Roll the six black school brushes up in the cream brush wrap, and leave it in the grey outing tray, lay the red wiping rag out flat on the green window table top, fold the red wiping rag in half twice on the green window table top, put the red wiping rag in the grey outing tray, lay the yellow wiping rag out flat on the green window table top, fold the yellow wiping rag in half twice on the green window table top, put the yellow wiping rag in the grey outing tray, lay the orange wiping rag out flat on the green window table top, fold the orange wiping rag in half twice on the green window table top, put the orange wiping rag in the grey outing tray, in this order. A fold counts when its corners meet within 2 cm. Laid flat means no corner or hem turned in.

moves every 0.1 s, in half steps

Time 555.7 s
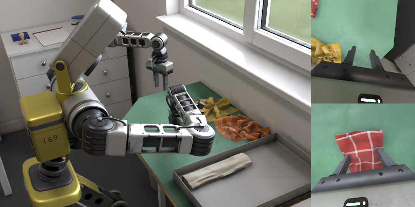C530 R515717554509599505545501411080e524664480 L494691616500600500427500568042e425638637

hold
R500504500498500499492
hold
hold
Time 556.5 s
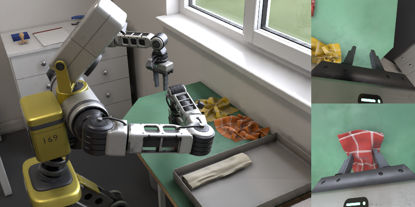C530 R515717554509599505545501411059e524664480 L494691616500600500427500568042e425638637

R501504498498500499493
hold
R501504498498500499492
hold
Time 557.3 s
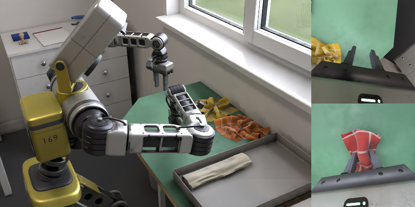C530 R515717554509599505545500411038e524663481 L494691616500600500427500568042e425638637

hold
R501504498500500500492
hold
hold
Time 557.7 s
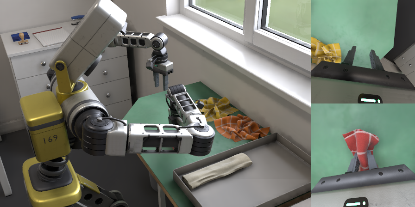C530 R515717554509599505545501411024e524664480 L494691616500600500427500568042e425638637

hold
R501504498498500499493
hold
hold
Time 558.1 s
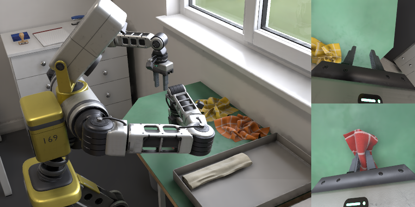C530 R515717554510599505545500411017e524664480 L494691616500600500427500568042e425638637

hold
R501504498498500499491
R500504500498500499491
R500504500497500501494
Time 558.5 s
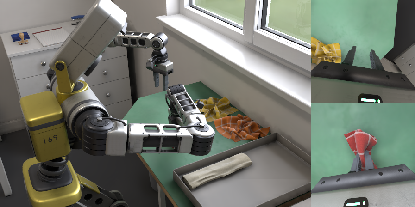C530 R515717554510599505545500411011e524663481 L494691616500600500427500568042e425638637

R501504498499500502494
R501504498500500500494
hold
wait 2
R501500498
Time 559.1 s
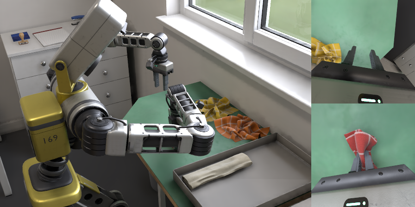C530 R515717554509599505545500411011e524663481 L494691616500600500427500568042e425638637

R501494498
R500484500
R500474500
R500470500
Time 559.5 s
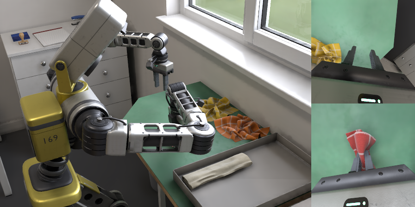C530 R515714554509599505545500411011e524662481 L494691616500600500427500568042e425638637

R500472500
R500474500
R500478500
R500484500
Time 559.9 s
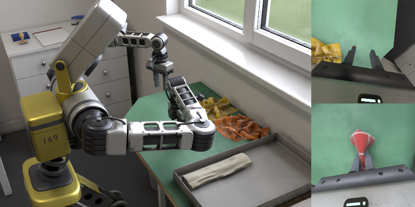C530 R515709554509599505545500411011e524659481 L494691616500600500427500568042e425638637

hold
hold
hold
hold
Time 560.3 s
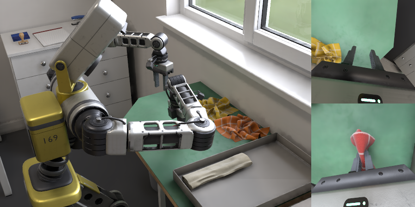C530 R515708554509599504545500411011e524659481 L494691616500600500427500568042e425638637

hold
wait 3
R504486493
R510474484
R515466475501500498500
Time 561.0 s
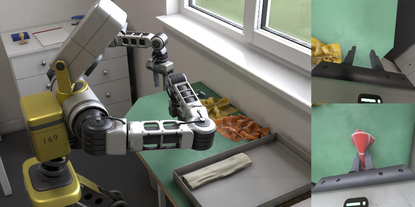C530 R516705552509599505545500411011e525658479 L494691616500600500427500568042e425638637

R519466469
R524468460
R529470453
R535470448501500498500
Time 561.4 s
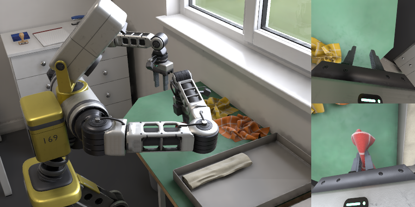C530 R521698544510599505545500411011e526654471 L494691616500600500427500568042e425638637

R538472443
R542476440
R545478437
R550482433501500498500
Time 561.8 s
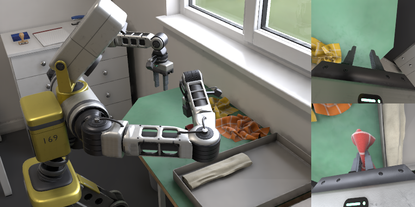C530 R530693532511599506545500411011e525652458 L494691616500600500427500568042e425638637

R554486430
R556490430
R559492431
R562496430501500498500
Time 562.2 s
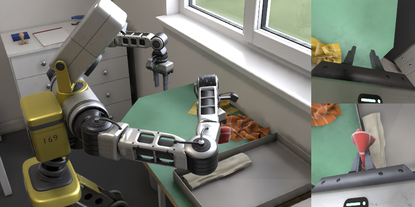C530 R542690517512599506545500411011e522651444 L494691616500600500427500568042e425638637

R561500432
R562506435
R565510440e486494468
R566516444499502497500
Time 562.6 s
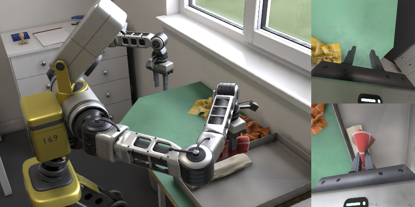C530 R555691503512599507545500411011e518651436 L494691616500600500427500568042e425638637

R565520450
R564526461501500498500
R563530471
R559532482501500496500
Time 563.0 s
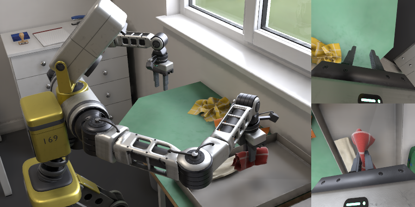C530 R569696494513599507545500411011e518653435 L494691616500600500427500568042e425638637

R554534491
R547534499
R542532506
R534528512501500498500
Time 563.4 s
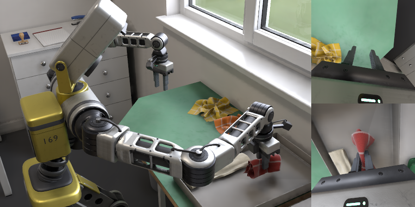C530 R580703494514599507545500410011e520655440 L494691616500600500427500568042e425638637

R527522513
R516512508501500498500
hold
hold
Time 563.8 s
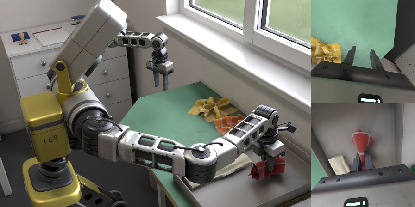C530 R583707495515599508545500411011e521656443 L494691616500600500427500568042e425638637

hold
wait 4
R503504503
R509508505
R511512506
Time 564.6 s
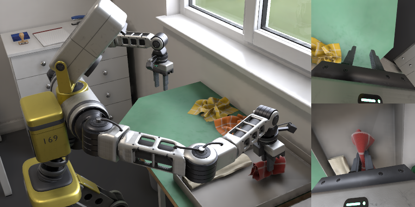C530 R584707496515599508545500411011e522656444 L494691616500600500427500568042e425638637

R513514506
R516516508
R518516508
R520514509
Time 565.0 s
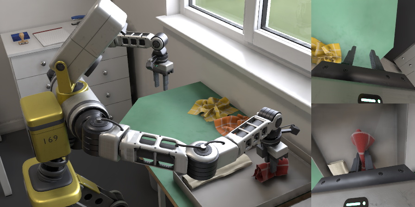C530 R587710497515599508545500411011e523658448 L494691616500600500427500568042e425638637

R521514512501500498500
R523514512
R523514512
R521512512
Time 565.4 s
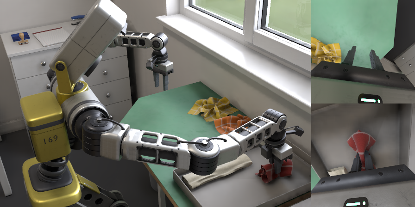C530 R592713500516598508545500411011e524659455 L494691616500600500427500568042e425638637

R522512510
R520510509
R518508510
R516506508
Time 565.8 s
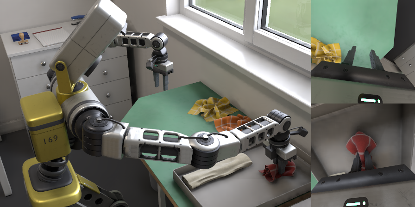C530 R596716502516598508545500410011e525659462 L494691616500600500427500568042e425638637

R513506506
R508506503
R504506501
hold
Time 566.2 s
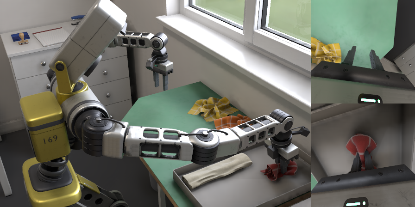C530 R598716503516598508545500411011e525659465 L494691616500600500427500568042e425638637

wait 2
R502506501500500500512
R502504501500500500519
hold
R499504502500500500507
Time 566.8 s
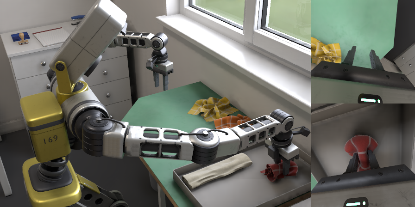C530 R598716503516598508545500411030e526659465 L494691616500600500427500568042e425639637

hold
R500504500500500500507
hold
R500504500500500500507
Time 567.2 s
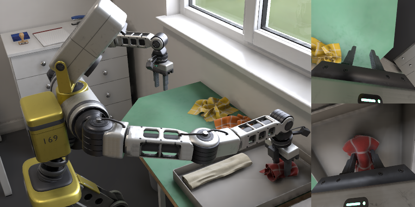C530 R598716503516598508545500411043e526659465 L494691616500600500427500568042e425638637

hold
R498504499498500499507
hold
R500502500500500500507
